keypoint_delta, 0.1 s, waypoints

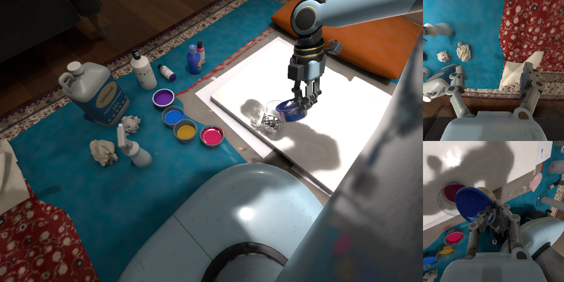R 266 433 308, 24 89 -39, 45 -46 -76, 3. L -481 321 70, 3 100 -4, -70 0 -72, 104. Head -46 65. Camera 666, 0 91 42, 100 0 0

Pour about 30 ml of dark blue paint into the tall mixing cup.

R499501501503496494499500501 L501499500 E500500
